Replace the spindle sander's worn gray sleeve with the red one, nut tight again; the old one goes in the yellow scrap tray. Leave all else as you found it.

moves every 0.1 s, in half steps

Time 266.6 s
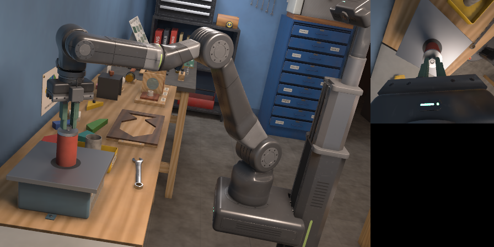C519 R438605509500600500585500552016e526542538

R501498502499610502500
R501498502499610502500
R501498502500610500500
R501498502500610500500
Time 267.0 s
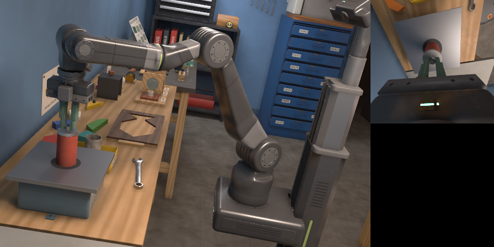C519 R438605509500600500597500475016e526542538

R501498502499610502500
R501498502499610502500
R501498502499610502500
R501498502499610502500
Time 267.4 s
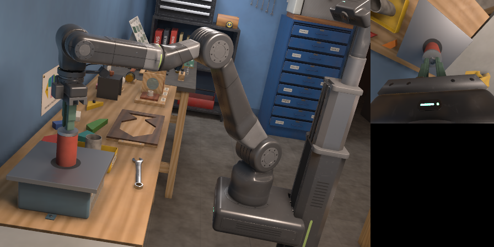C519 R438605509500600500549500413016e526542538

R501498502500610500500
R501498502500610500500
R501498502499610502500
R502498501499610502500
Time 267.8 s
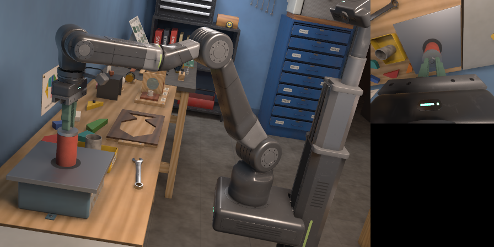C519 R438605509500600500481500402016e526542538

R502498501499610502500
R502498501499610502500
R502498501499610502500
R501498502499610502500
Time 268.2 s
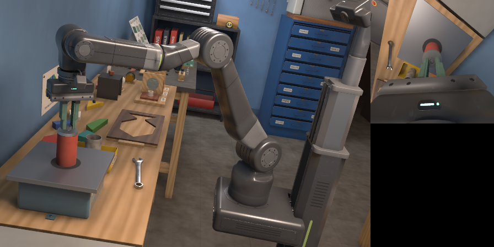C519 R438605509500600500411500455016e526542538

R501498502499610502500
R501498502499610502500
R502498501499610502500
R502498501499610502500
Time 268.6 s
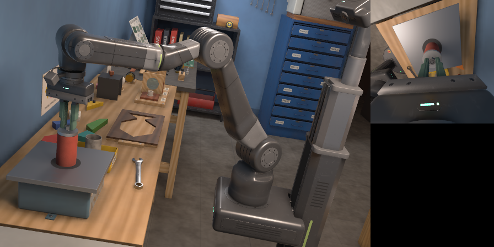C519 R438605509500600500403500523016e526542538

R502498501499602502510
R502498501499564502509
R501498502499524502500
hold
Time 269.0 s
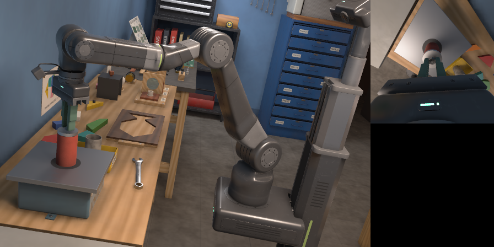C519 R438605509500600500432500573017e526542538

R501498502500500500500
hold
hold
hold
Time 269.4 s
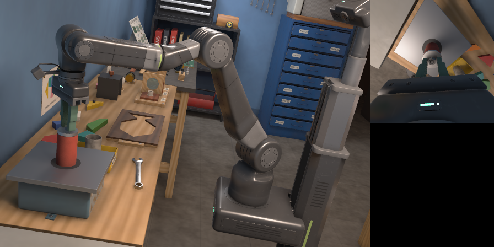C519 R438605509500600500432500574025e526542538

R504498501500456500500
R504498501500412500500
R502498501500392500500
R501498502500390500500
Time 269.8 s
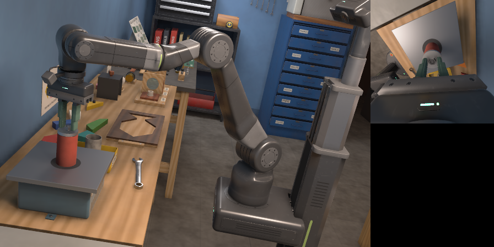C519 R438605509500600500402500522025e526542538

R501498502500390500500
R503498503500390500500
R501498502500390500500
R502498501500390500500
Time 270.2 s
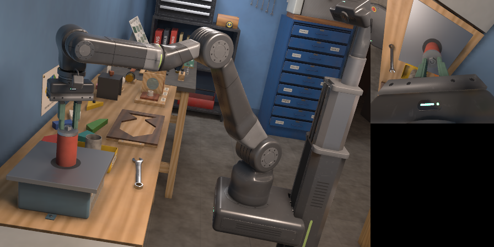C519 R438605509500600500417500444025e526542538

R502498501500390500500
R504498501500390500500
R503498503500390500500
R501498502500390500500
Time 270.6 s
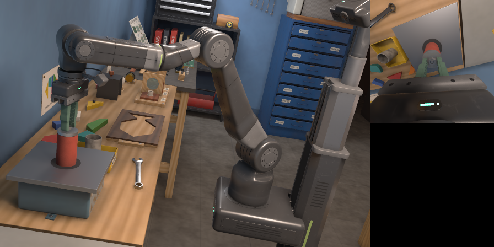C519 R438605509500600500473500404025e526542538

R501498502500390500500
R501498502500390500500
R503498503500390500500
R504498501500390500500
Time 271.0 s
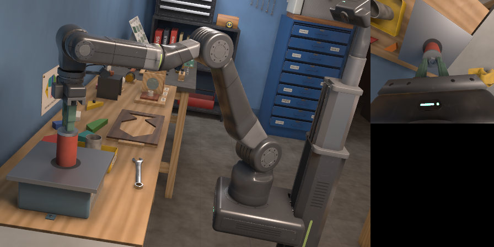C519 R438605509500600500559500419025e526542538

R502498501500390500500
R502498501500390500500
R501498502500390500500
R503498503500390500500
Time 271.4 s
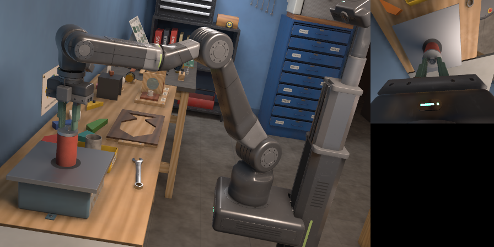C519 R438605509500600500599500487025e526542538

R501498502499390502500
R502498501499390502500
R504498501502390501500
R504498501502390501500
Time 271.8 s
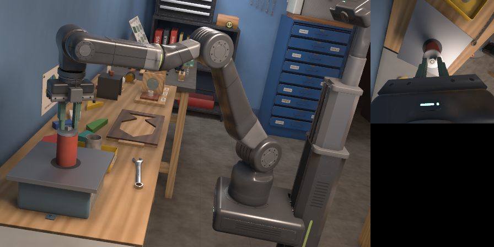C519 R438605509500600500578500562025e526542538

R501498502500392500500
R501496502500398500500
R501498502500434500500
hold
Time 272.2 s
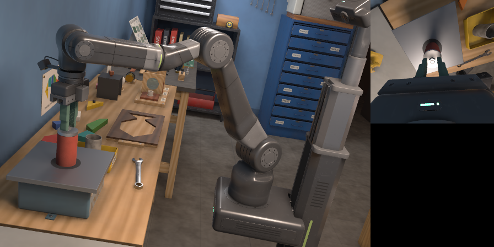C519 R438605509500600500530500595025e526542538

hold
R503498503500500500482
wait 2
R502498501
hold
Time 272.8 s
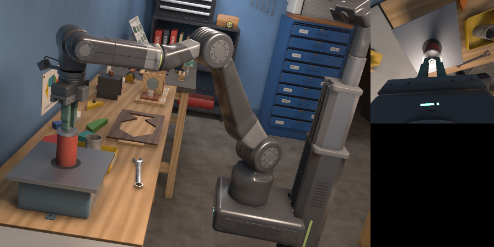C519 R438605509500600500530500595016e526542538

hold
R501498502500508500500
R501498502500544500500
R501498502499586502500
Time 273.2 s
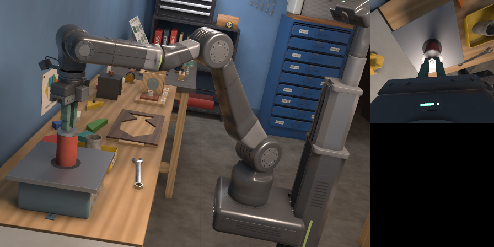C519 R438605509500600500542500591016e526542538

R501498502499606502500
R502498501500610500500
R502498501500610500500
R502498501499610502500
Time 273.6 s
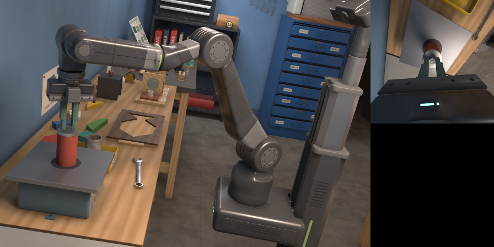C519 R438605509500600501594500534016e526542538

R501498502499610502500
R501498502499610502500
R501498502499610502500
R501498502499610502500
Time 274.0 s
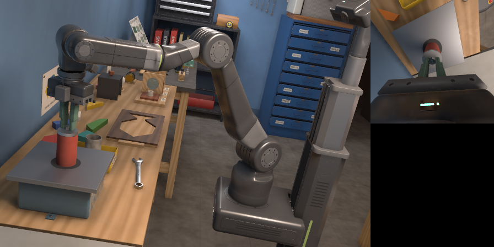C519 R438605509500600500590500456016e526542538

R501498502499610502500
R501498502499610502500
R502498501499610502500
R502498501499610502500
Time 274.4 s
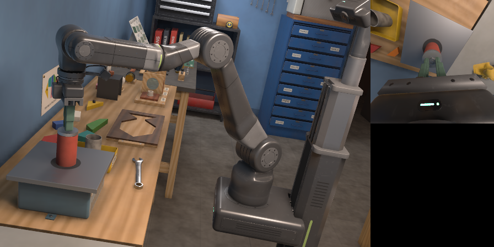C519 R438605509500600500530500405016e526542538

R502498501499608502500
R501498502500608500500
R501498502498610499500
R501498502499610502500
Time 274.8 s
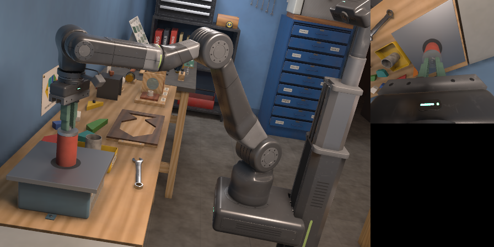C519 R438605509500600500462500408016e526542538

R502498501499610502500
R502498501499610502500
R502498501499610502500
R502498501499610502500
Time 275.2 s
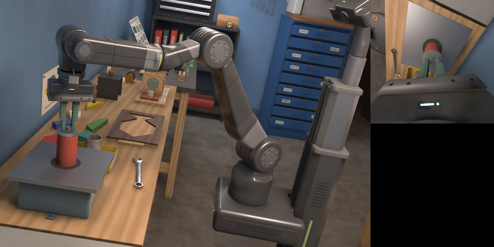C519 R438605509500600500404500473016e526542538

R502498501499610502500
R502498501499610502500
R501498502499610502500
R501498502499602502510
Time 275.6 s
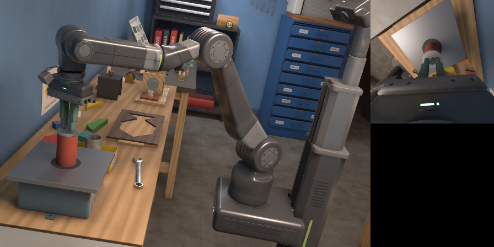C519 R438605509500600500409500542016e526542538

R501498502499566502509
hold
hold
hold
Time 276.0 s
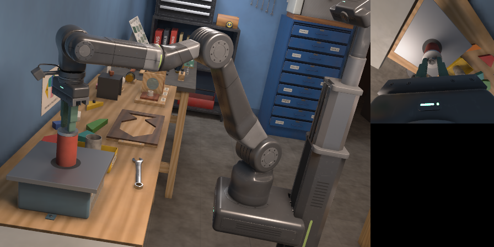C519 R438606509500600500432500574025e526542538

R502498501500500500500
hold
hold
R503498503
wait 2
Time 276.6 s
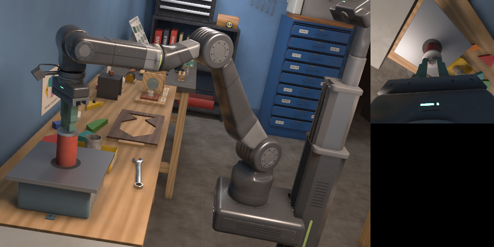C519 R438606509500600500432500574025e526542538

R502498501500456500500
R502498501500410500500
R501498502500392500500
R503498503500390500500
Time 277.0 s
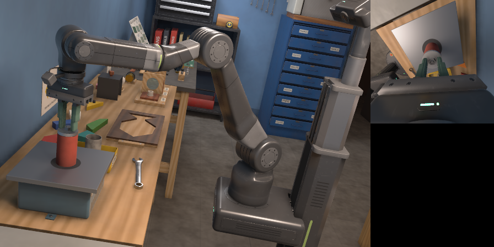C519 R438606509500600500402500522025e526542538

R503498503500390500500
R502498501500390500500
R502498501500390500500
R501498502500390500500
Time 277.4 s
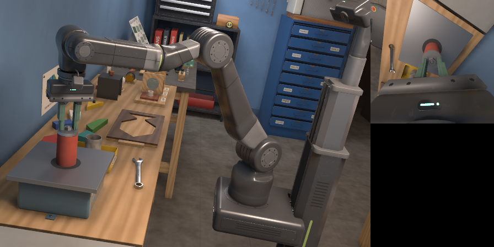C519 R438606509500600500417500444025e526542538

R503496503500390500500
R501498502500390500500
R502498501500390500500
R502498501500390500500
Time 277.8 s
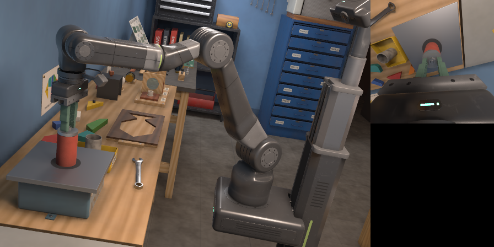C519 R438606509500600500473500404025e526542538

R503498503500390500500
R503498503500390500500
R501498502500390500500
R502498501500390500500
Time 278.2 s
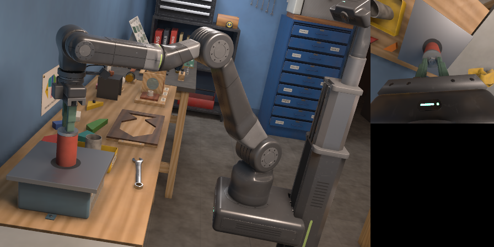C519 R438605509500600500559500419025e526542538

R502498501500390500500
R502498501500392500500
R501498502500392500500
R503498503502390501500
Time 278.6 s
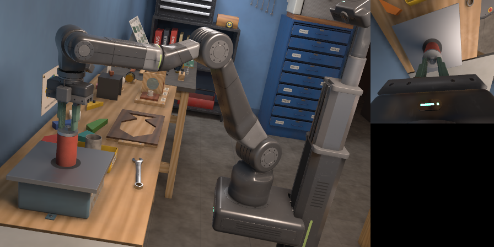C519 R437605509500600500597500476025e526542538

R503498503499390502500
R504498501500390500500
R501498502500390500500
R502498501500390500500
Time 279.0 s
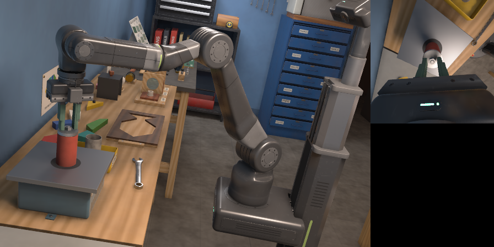C519 R438606509500600500578500562025e526542538

R501498502500390500500
R501498502500398500500
R501498502500434500500
hold
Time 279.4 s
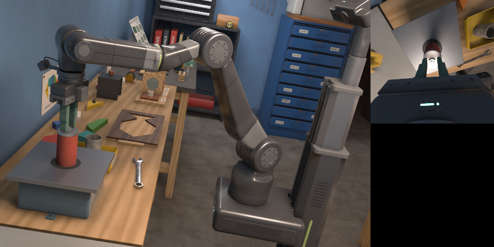C519 R437605509500600500530500595025e526542538

R504498501499496502500
R504498501499500502482
hold
hold
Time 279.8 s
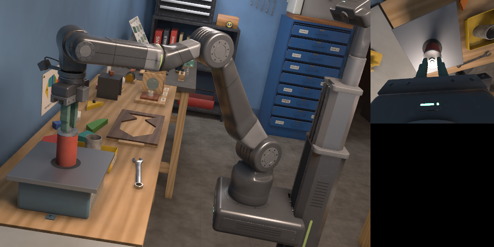C519 R438605509500600500530500595024e526542538

hold
hold
hold
R501498502500508500500
R501498502500546500500
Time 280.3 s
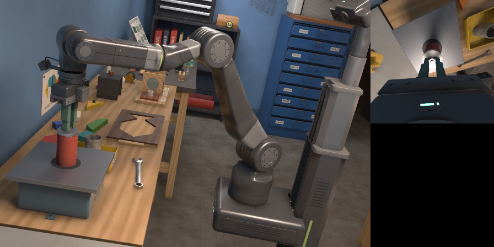C519 R438605509500600500536500593016e526542538

R501498502500586500500
R501498502500604500500
R501498502500608500500
R501498502500610500500
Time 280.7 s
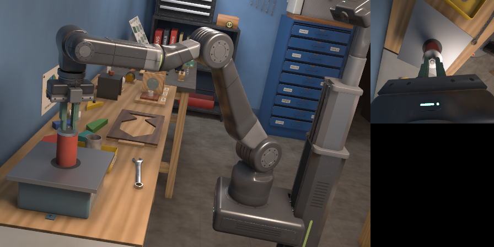C519 R438606509500600500585500552016e526542538

R501498502500610500500
R501498502499610502500
R501498502499610502500
R501498502499610502500
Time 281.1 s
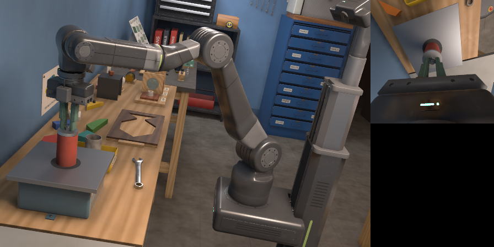C519 R438606509500600500594500465016e526542538

R501498502498610501500
R501498502498610501500
R501498502500610500500
R501498502500610500500
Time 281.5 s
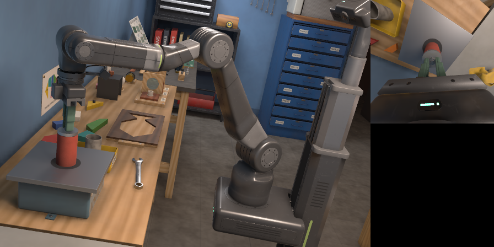C519 R438606509500600500540500408016e526542538

R501498502500610500500
R501498502500610500500
R502498501500610500500
R502498501499610502500
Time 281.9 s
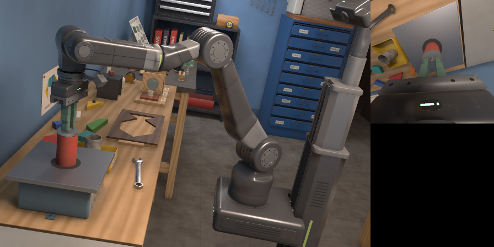C519 R438606509500600500471500404016e526542538

R502498501499610502500
R502498501499610502500
R502498501498610501500
R502498501499610502500
